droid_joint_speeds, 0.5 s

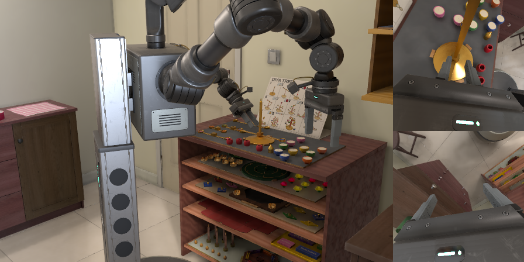R joints -12 127 11 118 -67 30 132, 382 -495 271, 0 0 -100, 0 100 0, 110. L joints 89 62 -112 112 -25 0 -102, 542 262 85, 38 -59 -71, -84 -54 0, 32. Torso joints 631. Base. Camera -263 -1435 619, 29 91 -29, 95 -30 -2

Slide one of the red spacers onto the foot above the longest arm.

[-0.01, 0.00, 0.00, 0.00, 0.00, 0.00, 0.00, 0.00, -0.27, 0.11, -0.02, 0.56, 0.20, -0.76, 0.13, 0.66, 0.000, 0.000, 0.000, 0.000]
